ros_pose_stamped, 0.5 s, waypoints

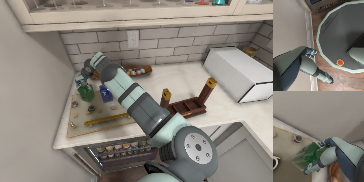R 700 -300 1032, 0 0 -100, 95 31 0, 81, tips 13 -10 103, 18 89 104, 3 90 105, -11 90 102. L 27 189 481, -61 0 -79, -79 0 61, 81, tips 13 10 103, 18 -89 104, 3 -89 105, -11 -90 102. Base. Head -52 45. Camera 104 -65 1563, 43 -55 -71, -79 -61 0
right_pose: {position: {x: 0.7000, y: -0.3004, z: 1.0319}, orientation: {x: -0.588, y: -0.809, z: -0.001, w: 0.001}}
right_gripper: {position: 0.0806}
right_thumb: {thumb_x: 0.0125, thumb_y: -0.0104, thumb_z: 0.1033}
right_index: {index_x: 0.0178, index_y: 0.0890, index_z: 0.1043}
right_middle: {middle_x: 0.0033, middle_y: 0.0896, middle_z: 0.1053}
right_ring: {ring_x: -0.0106, ring_y: 0.0899, ring_z: 0.1022}
left_pose: {position: {x: 0.0272, y: 0.1886, z: 0.4806}, orientation: {x: 0.670, y: -0.669, z: -0.227, w: 0.226}}
left_gripper: {position: 0.0806}
left_thumb: {thumb_x: 0.0126, thumb_y: 0.0103, thumb_z: 0.1033}
left_index: {index_x: 0.0177, index_y: -0.0890, index_z: 0.1043}
left_middle: {middle_x: 0.0034, middle_y: -0.0895, middle_z: 0.1053}
left_ring: {ring_x: -0.0105, ring_y: -0.0901, ring_z: 0.1021}
base: {forward: 0.0000, left: 0.0000, turn_left: 0.000}
head: {pan: -0.910, tilt: 0.792}

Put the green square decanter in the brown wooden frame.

right_pose: {position: {x: 0.7003, y: -0.3004, z: 1.0193}, orientation: {x: -0.589, y: -0.808, z: -0.002, w: 0.000}}
right_thumb: {thumb_x: 0.0125, thumb_y: -0.0093, thumb_z: 0.1038}
right_index: {index_x: 0.0178, index_y: 0.0880, index_z: 0.1048}
right_middle: {middle_x: 0.0033, middle_y: 0.0886, middle_z: 0.1053}
right_ring: {ring_x: -0.0106, ring_y: 0.0889, ring_z: 0.1022}
left_pose: {position: {x: 0.0273, y: 0.1887, z: 0.4806}, orientation: {x: 0.670, y: -0.669, z: -0.227, w: 0.226}}
base: {forward: 0.0001, left: 0.0000, turn_left: 0.000}
